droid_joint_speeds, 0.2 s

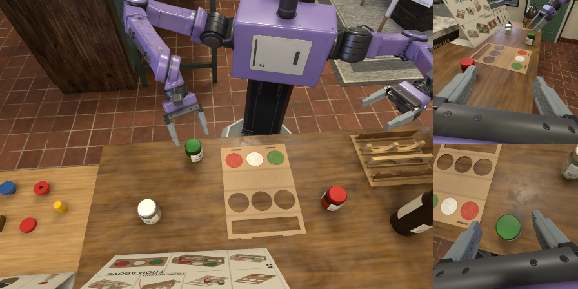R joints 162 71 29 125 90 58 -8, 496 -234 121, 49 37 -79, 60 -80 0, 85. L joints 114 129 82 137 -16 -68 134, 355 301 179, 52 -81 -26, -85 -50 -14, 94. Torso joints 604. Base. Camera 947 -49 793, -54 -12 -83, -20 98 -2

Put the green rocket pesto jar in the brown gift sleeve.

[-0.28, 0.04, 0.08, 0.01, -0.16, -0.15, 0.11, 0.09, 0.00, 0.00, -0.01, 0.00, -0.01, 0.01, -0.01, 0.00, 0.005, 0.000, 0.000, 0.00]
